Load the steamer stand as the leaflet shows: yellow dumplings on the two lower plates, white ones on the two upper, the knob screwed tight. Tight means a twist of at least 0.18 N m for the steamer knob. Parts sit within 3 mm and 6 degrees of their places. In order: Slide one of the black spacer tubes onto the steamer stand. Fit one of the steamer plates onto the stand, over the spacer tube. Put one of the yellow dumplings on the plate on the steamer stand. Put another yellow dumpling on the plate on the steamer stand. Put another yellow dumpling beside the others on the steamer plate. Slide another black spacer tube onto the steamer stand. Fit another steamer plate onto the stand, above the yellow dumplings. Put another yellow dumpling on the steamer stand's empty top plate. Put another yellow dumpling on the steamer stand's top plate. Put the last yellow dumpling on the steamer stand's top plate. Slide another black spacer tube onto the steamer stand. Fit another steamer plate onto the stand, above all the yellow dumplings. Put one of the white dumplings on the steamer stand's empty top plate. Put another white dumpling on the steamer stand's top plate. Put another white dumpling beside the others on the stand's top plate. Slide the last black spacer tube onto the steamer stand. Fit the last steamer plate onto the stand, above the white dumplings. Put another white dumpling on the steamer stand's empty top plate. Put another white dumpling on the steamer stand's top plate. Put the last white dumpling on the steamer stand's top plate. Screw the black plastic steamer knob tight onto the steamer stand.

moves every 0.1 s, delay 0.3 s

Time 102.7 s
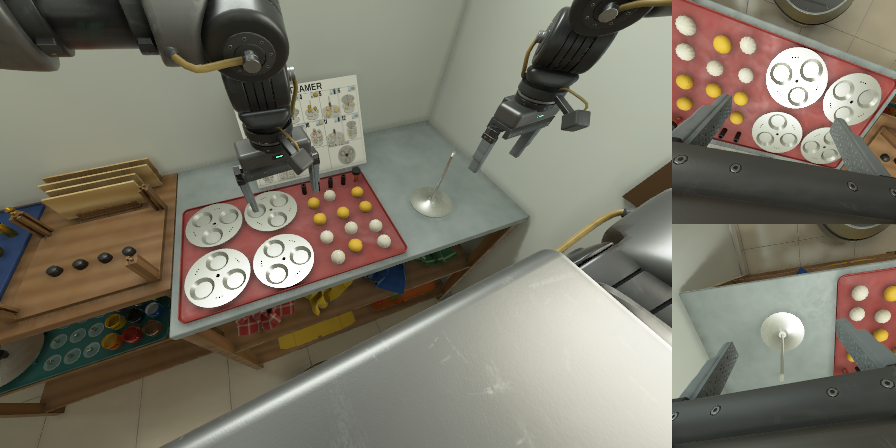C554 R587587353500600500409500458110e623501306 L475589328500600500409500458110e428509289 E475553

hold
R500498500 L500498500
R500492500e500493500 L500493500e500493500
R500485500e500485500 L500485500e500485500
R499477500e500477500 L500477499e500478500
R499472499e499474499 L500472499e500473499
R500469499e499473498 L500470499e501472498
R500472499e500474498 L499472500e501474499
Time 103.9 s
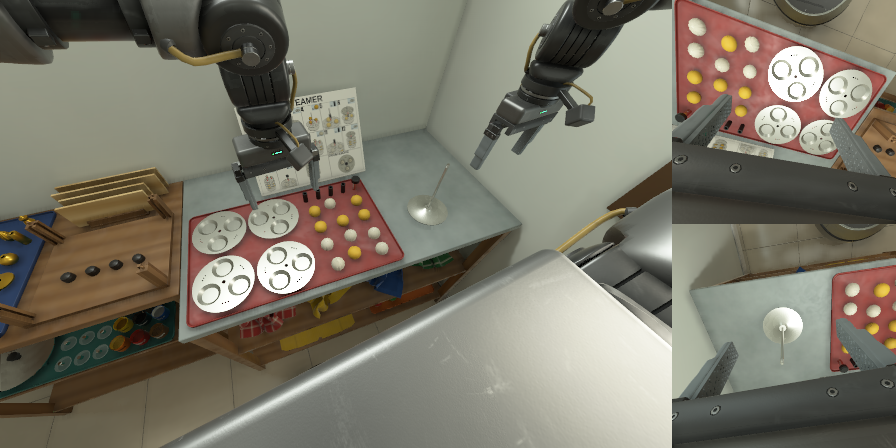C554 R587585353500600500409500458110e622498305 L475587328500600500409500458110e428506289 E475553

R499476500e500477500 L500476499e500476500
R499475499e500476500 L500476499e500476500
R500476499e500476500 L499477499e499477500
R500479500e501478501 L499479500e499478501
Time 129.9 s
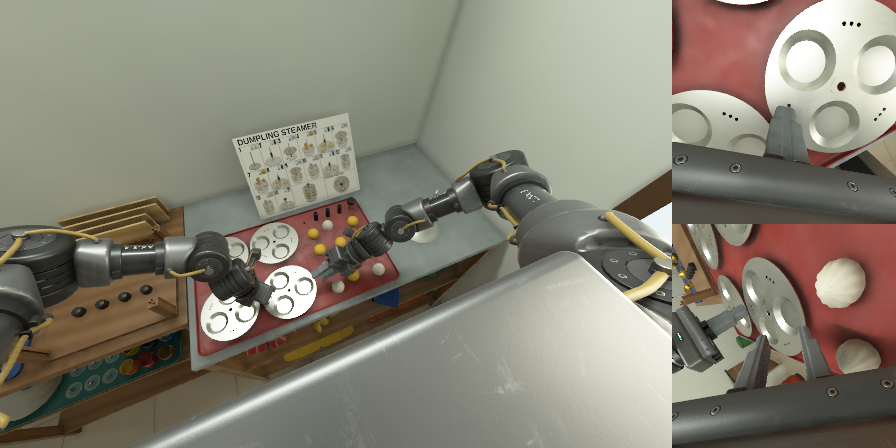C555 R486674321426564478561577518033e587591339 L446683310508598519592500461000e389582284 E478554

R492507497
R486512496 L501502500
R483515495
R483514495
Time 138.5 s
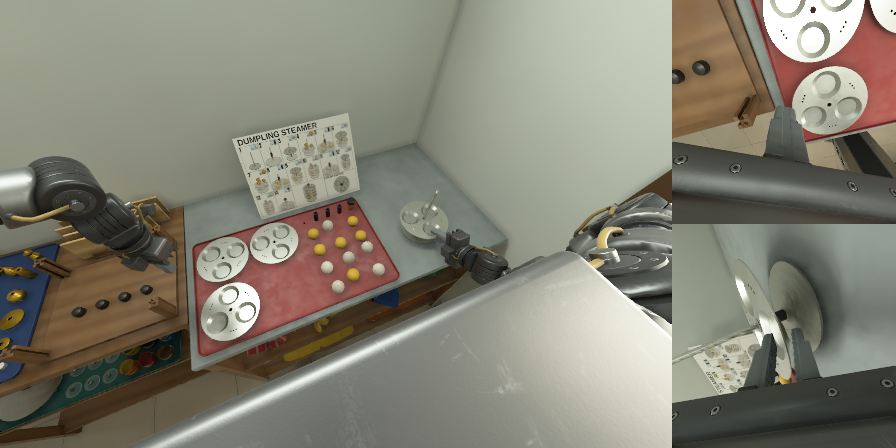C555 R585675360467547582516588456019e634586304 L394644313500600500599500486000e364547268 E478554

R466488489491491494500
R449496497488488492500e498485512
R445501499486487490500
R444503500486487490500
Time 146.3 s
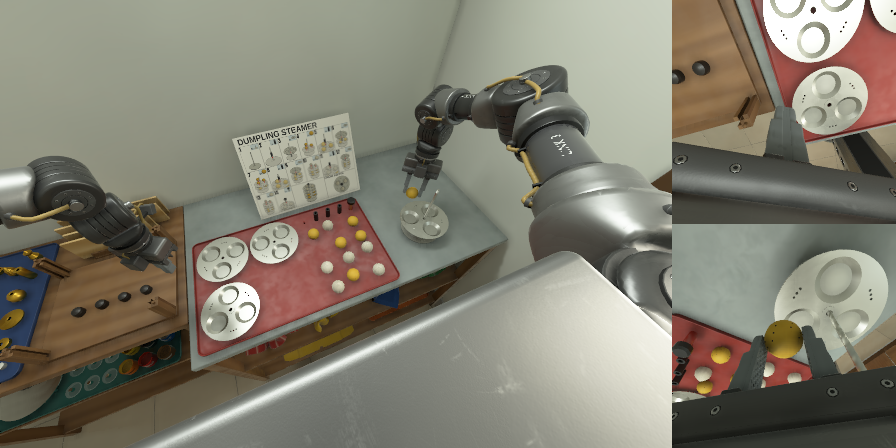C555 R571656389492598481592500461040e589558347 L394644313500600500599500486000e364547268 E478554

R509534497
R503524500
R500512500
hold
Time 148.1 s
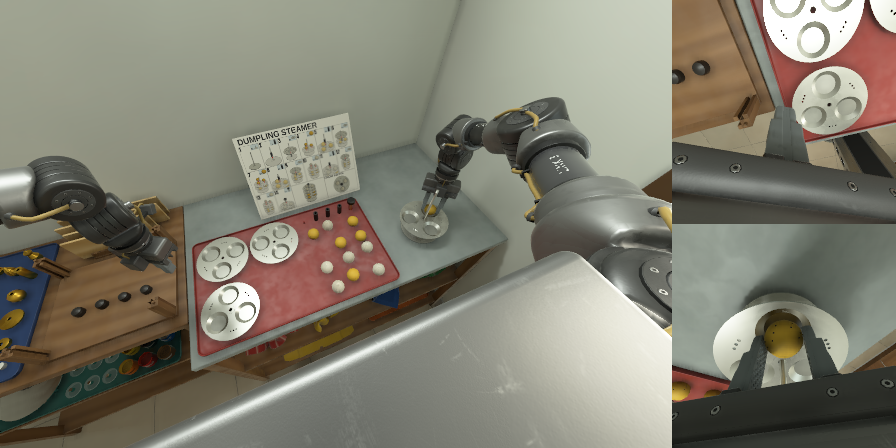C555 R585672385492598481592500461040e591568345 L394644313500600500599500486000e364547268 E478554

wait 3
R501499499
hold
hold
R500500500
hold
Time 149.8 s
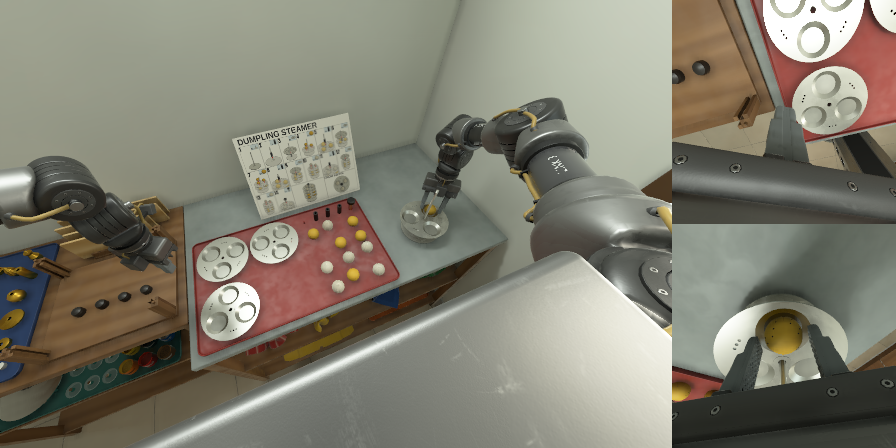C555 R586671385492598481592500461052e592567345 L394644313500600500599500486000e364547268 E478554

R452491524505496498500
R446498519506496498500
R443502507506496498500
R443503497507496498500
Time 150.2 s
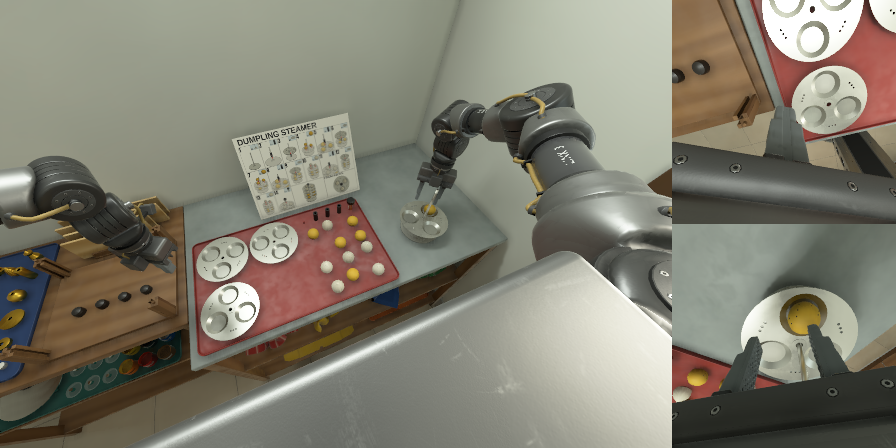C555 R573663393494599486593500464052e587563348 L394644313500600500599500486000e364547268 E478554

R444503488507496498500
R444503484507496499500
R443504482506496499500
R444504481506496499500
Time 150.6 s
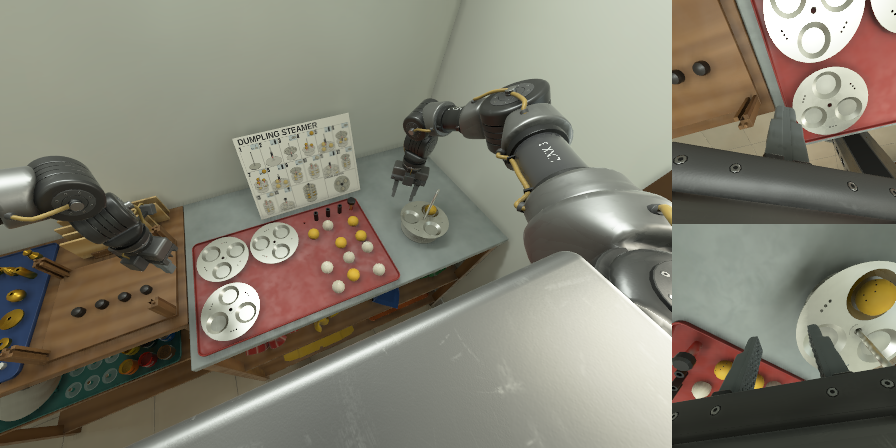C555 R551664391497600494595501469052e580562350 L394644313500600500599500486000e364547268 E478554

R444504481505496498500
R445504480506496498500
R444504481506496499500
R444504481506496499500
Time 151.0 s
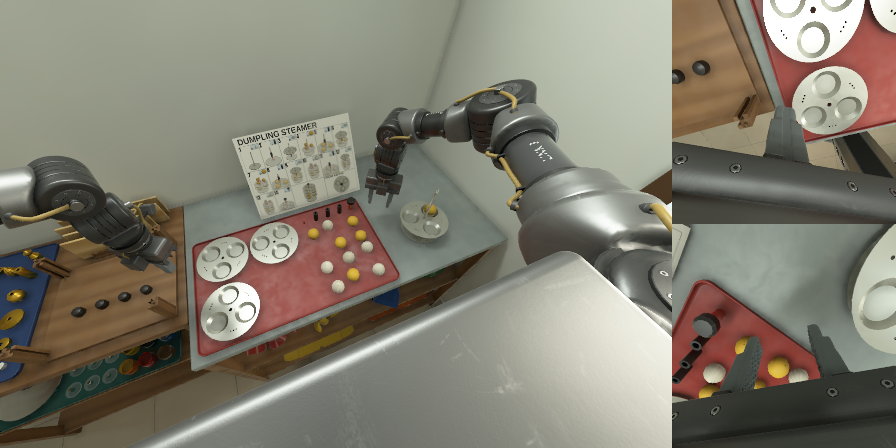C555 R530666384499600502597501474052e573563351 L394644313500600500599500486000e364547268 E478554

R444503481506496499500
R444503481506496498500e452504499
R444504481506497498500e449504496
R444504481506497498500
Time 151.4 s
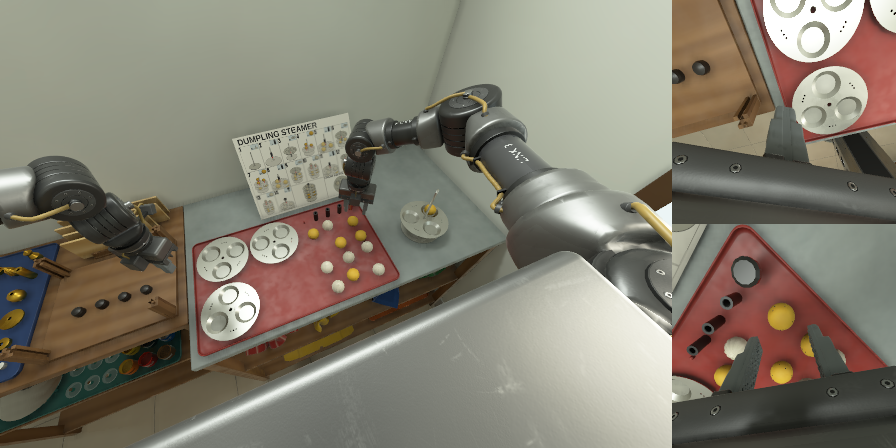C555 R509667377501599510598501479052e559566352 L394644313500600500599500486000e364547268 E478554

R446507481506496499500
R449511482506496499500
R463516488504497499500
R478519492
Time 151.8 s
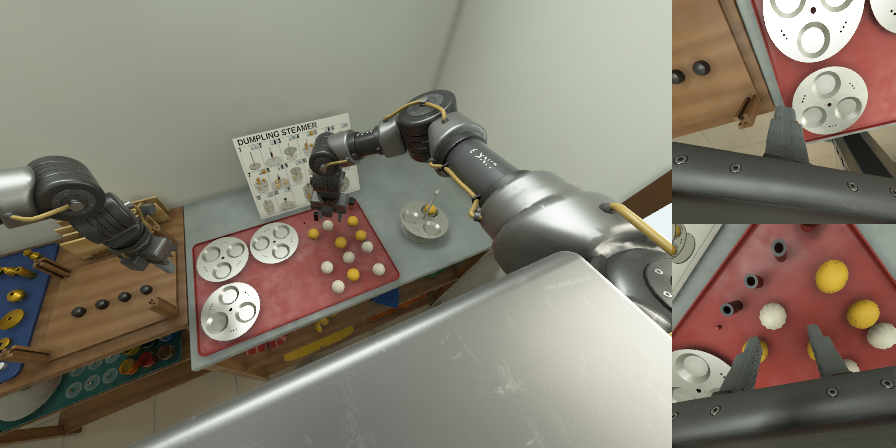C555 R488669370502598518599500484052e540568349 L394644313500600500599500486000e365547268 E478554

R492514498501500500500
R498507499
hold
hold
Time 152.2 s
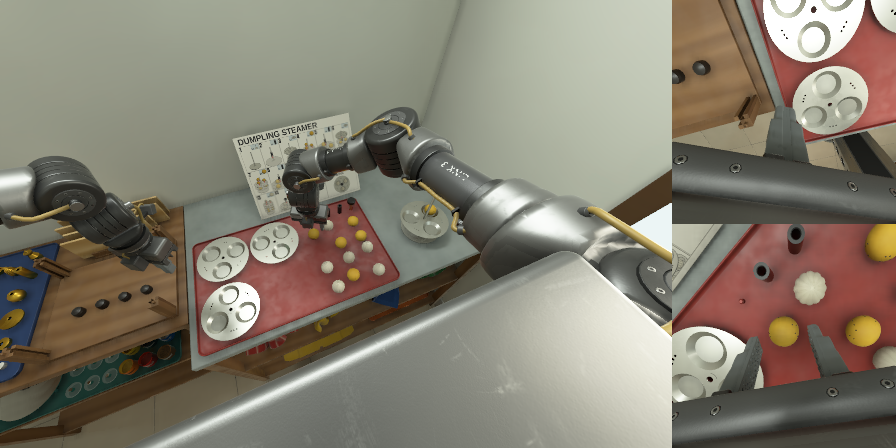C555 R480675367503598520599500486052e528574345 L394644313500600500599500486000e365547268 E478554

hold
R500509500
R500518501
R500524501
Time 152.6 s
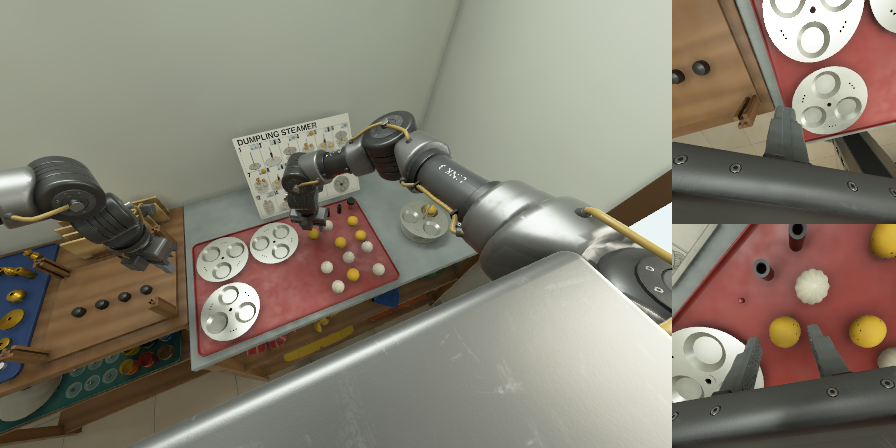C555 R480675367503598521599500486052e528574345 L394644313500600500599500486000e364547268 E478554

R500521501
R500513501
R500506500
hold
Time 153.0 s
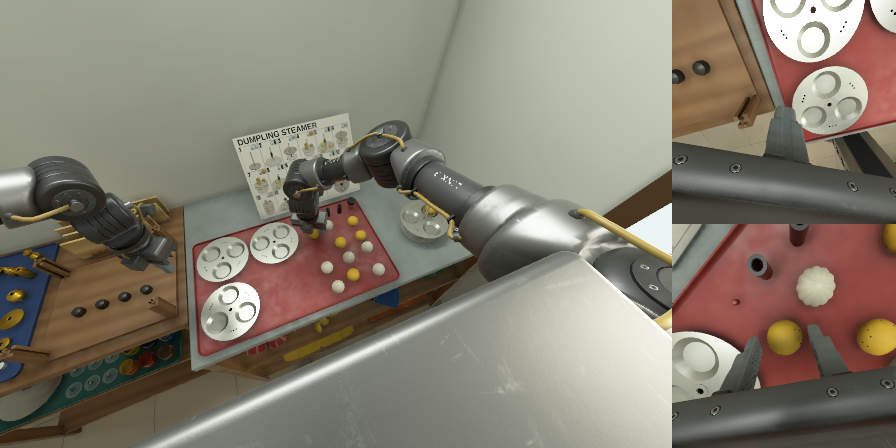C555 R480683368503598520599500485052e526579343 L394644313500600500599500486000e364547268 E478554

hold
R500500500500499500484
hold
hold
hold
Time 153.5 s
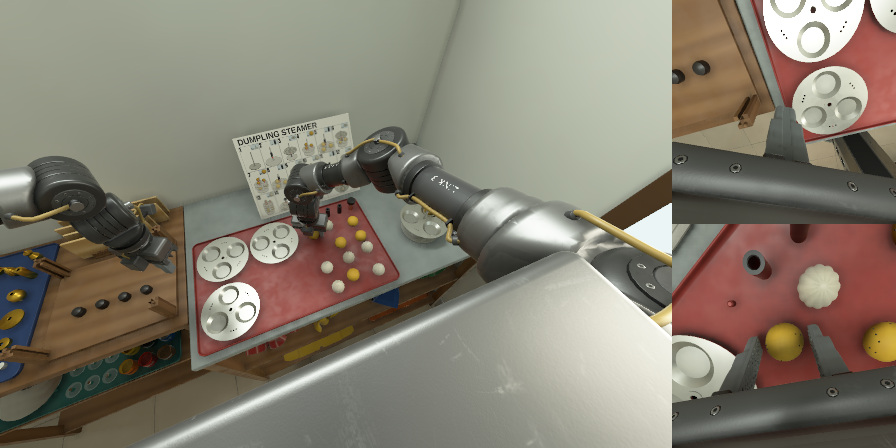C555 R480684368503598521599500486047e526580342 L394644313500600500599500486000e364547268 E478554

R500492499
R500479499500501500494
R508467500
R521462500e526470516
R532468500
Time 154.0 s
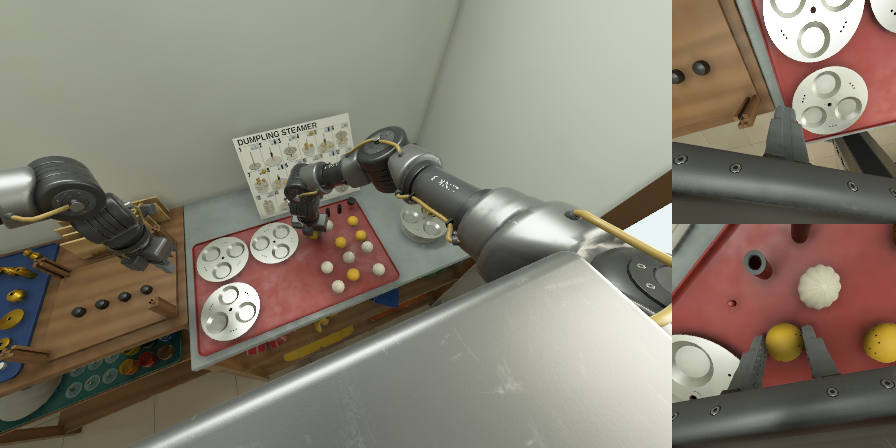C555 R480683367503598521599500486040e527578343 L394644313500600500599500486000e365547268 E478554

R534480500
R527493499
R514498500
hold
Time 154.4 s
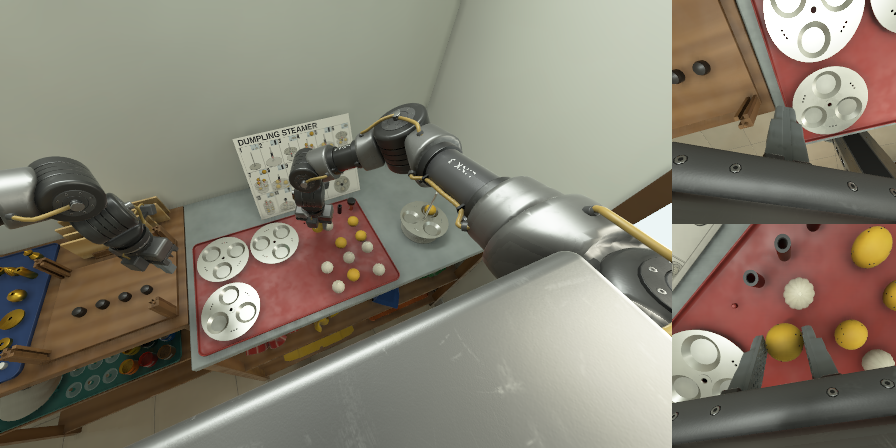C555 R489670368503598521599500486040e538569349 L394645313500600500599500486000e364547268 E478554

R500500500
hold
R503500500
R512499500
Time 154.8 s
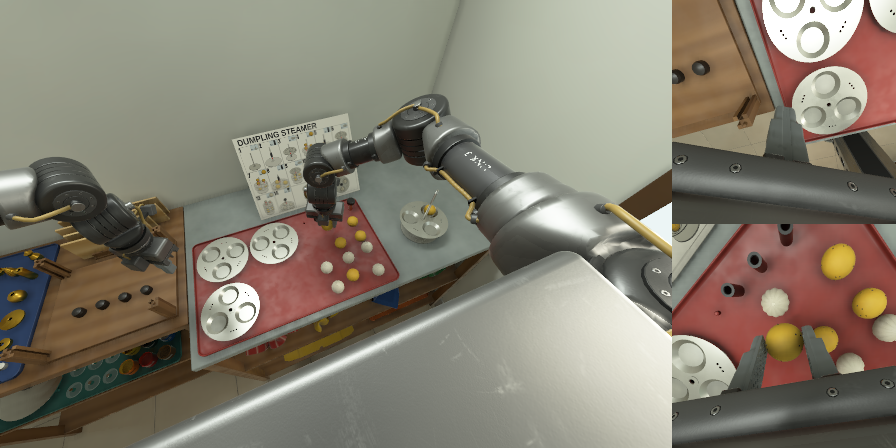C555 R493670367503598520599500486040e542569350 L394645313500600500599500486000e365547268 E478554

R524497500
R541495499
R553494499
R561494499e558489503
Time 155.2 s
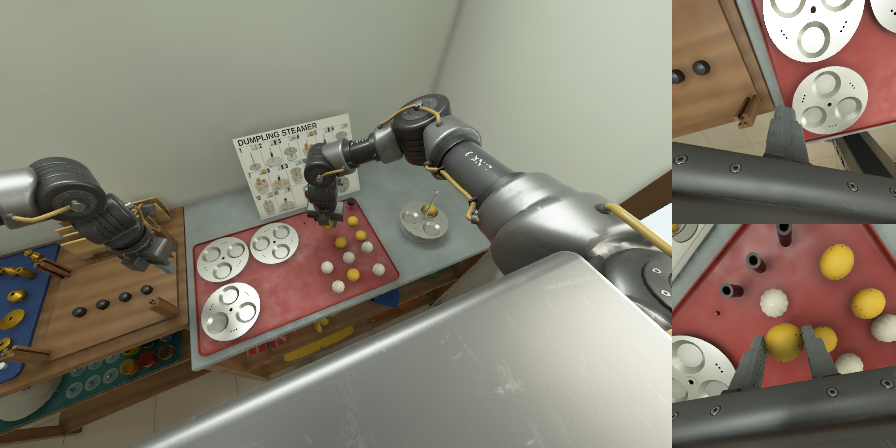C555 R495669367503598521599500486040e546568350 L394645313500600500599500486000e365547268 E478554

R562493499e558489499
R563493499e559487496
R561493500
R562494499
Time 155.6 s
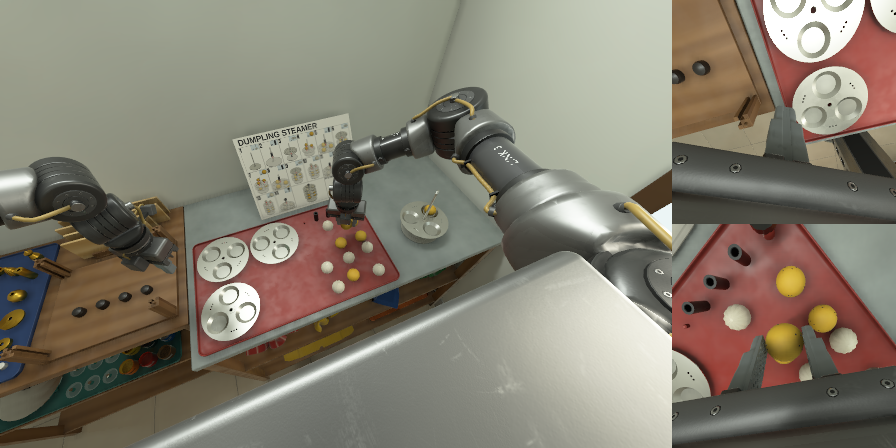C555 R518667367503598521599500486040e566564352 L394644313500600500599500486000e364547268 E478554

R561493499
R562493499
R562494499
R562494499e554491473
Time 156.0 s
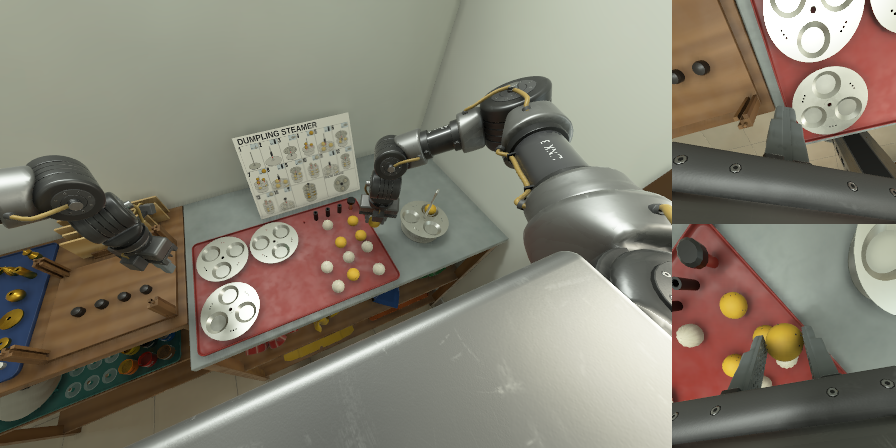C555 R541664367503598521599500486040e589560347 L394644313500600500599500486000e364546268 E478554

R562494500e553490470
R561494500e549491468
R559499499
R545514499
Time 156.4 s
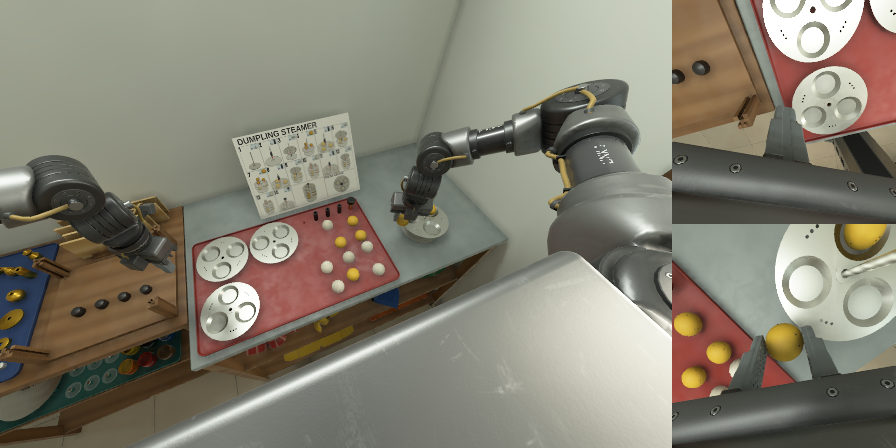C555 R561662367503598520599500486040e610557338 L394644313500600500599500486000e364547268 E478554

R529529500
R512531501
R504523501
R499511500
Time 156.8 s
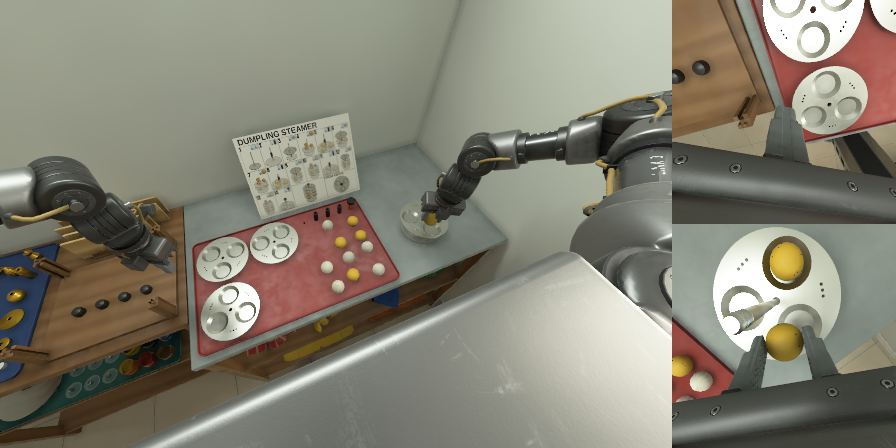C554 R581664367503598520599500486040e621559329 L394644313500600500599500486000e364547269 E478554

hold
R500500499
hold
hold
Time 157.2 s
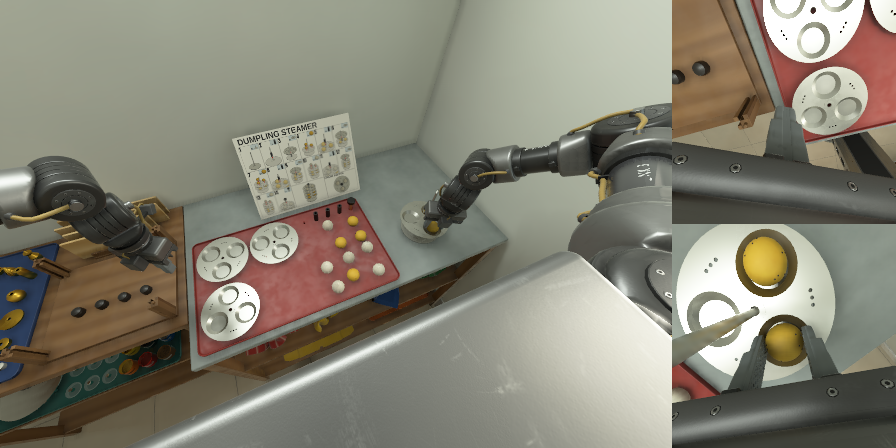C555 R583672367503598520599500486040e621562329 L394644313500600500599500486000e365547268 E478554

R500500500500500500514
R500499500500500500512
hold
hold
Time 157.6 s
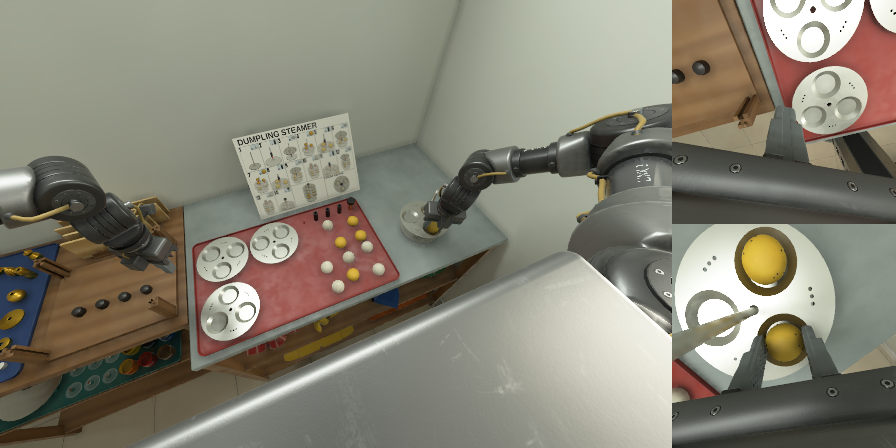C555 R583672367503598520599500486040e621562329 L394644313500600500599500486000e364547268 E478554

R499492500
R498479500500499500500
R489473499499495499500
R475480496497488498500
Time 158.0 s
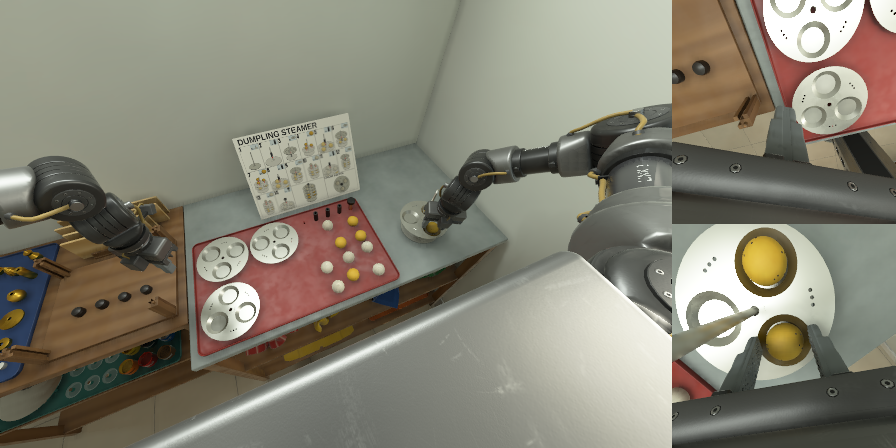C555 R584672367503598520599500486052e621561329 L394644313500600500599500486000e364547268 E478554

R461492494495482497500
R455500495493479496500
R454503496493479496500
R454504495493479496500
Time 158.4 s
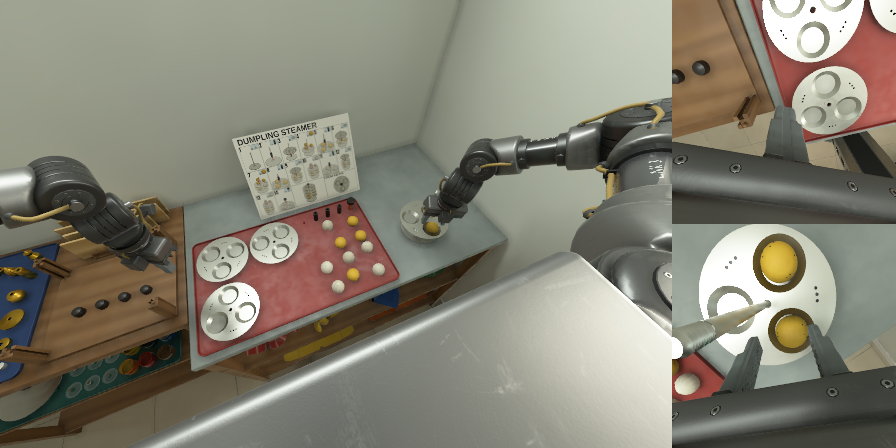C554 R575664366502598518600498499052e618558332 L394644313500600500599500486000e364547269 E478554

R455504493494479496500
R456503493494479497500
R456503493493479497500e452500521
R456503494493479496500
